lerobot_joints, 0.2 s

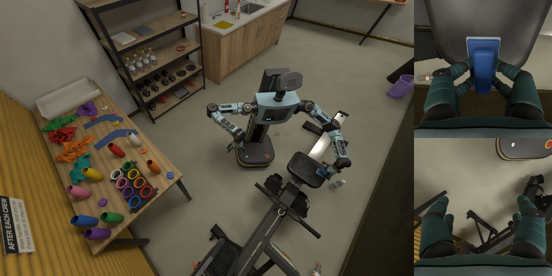R joints 57 94 -55 136 93 -90 -48, 329 -330 770, 0 0 -100, 0 100 0, 112, tips 19 -66 131, 19 66 131, -19 66 131, -19 -66 131. L joints 36 57 -45 72 66 -79 -36, 483 449 568, 0 1 -100, -74 67 1, 23, tips 19 20 130, 19 -19 130, -19 -19 131, -19 20 131. Torso joints 490. Base. Camera 940 -521 1869, -56 -4 -83, 1 100 -5
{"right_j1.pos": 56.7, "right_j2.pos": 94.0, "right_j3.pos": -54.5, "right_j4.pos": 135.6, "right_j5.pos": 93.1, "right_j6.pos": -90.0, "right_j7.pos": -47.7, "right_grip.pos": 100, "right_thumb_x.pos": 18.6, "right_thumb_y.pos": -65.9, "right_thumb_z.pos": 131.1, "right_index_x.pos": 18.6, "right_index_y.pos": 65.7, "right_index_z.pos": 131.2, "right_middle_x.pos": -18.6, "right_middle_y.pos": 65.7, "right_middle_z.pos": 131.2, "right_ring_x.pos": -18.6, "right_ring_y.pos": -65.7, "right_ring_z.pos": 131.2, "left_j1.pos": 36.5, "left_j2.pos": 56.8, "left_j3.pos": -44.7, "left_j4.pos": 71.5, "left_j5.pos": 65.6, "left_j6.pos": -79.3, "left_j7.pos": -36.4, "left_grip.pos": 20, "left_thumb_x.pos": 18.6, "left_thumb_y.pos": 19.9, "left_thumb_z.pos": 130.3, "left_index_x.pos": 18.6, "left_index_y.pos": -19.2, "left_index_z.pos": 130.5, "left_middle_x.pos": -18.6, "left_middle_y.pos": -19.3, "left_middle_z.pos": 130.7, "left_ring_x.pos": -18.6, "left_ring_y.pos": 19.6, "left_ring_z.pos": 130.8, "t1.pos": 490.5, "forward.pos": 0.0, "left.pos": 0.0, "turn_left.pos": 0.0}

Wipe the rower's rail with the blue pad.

{"right_j1.pos": 56.7, "right_j2.pos": 94.2, "right_j3.pos": -54.6, "right_j4.pos": 135.7, "right_j5.pos": 93.1, "right_j6.pos": -89.9, "right_j7.pos": -47.8, "right_grip.pos": 100, "right_thumb_x.pos": 18.6, "right_thumb_y.pos": -65.8, "right_thumb_z.pos": 131.2, "right_index_x.pos": 18.6, "right_index_y.pos": 65.7, "right_index_z.pos": 131.2, "right_middle_x.pos": -18.6, "right_middle_y.pos": 65.7, "right_middle_z.pos": 131.2, "right_ring_x.pos": -18.6, "right_ring_y.pos": -65.7, "right_ring_z.pos": 131.2, "left_j1.pos": 36.3, "left_j2.pos": 57.0, "left_j3.pos": -44.6, "left_j4.pos": 71.8, "left_j5.pos": 65.7, "left_j6.pos": -79.3, "left_j7.pos": -36.3, "left_grip.pos": 7, "left_thumb_x.pos": 18.6, "left_thumb_y.pos": -6.8, "left_thumb_z.pos": 117.6, "left_index_x.pos": 18.6, "left_index_y.pos": 21.0, "left_index_z.pos": 104.5, "left_middle_x.pos": -18.6, "left_middle_y.pos": 22.2, "left_middle_z.pos": 103.3, "left_ring_x.pos": -18.6, "left_ring_y.pos": -23.2, "left_ring_z.pos": 101.0, "t1.pos": 490.5, "forward.pos": -10.0, "left.pos": 47.3, "turn_left.pos": 3.7}
